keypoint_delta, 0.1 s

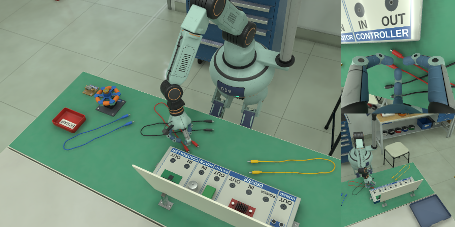R -49 1150 846, 13 95 -28, -41 31 86, 23, tips 0 -20 132, 17 10 132, -17 10 132. Base. Camera 1191, -7 75 66, 100 9 0

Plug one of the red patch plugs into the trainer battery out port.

R500509498502499496498501504t500500500i500500500m500500500
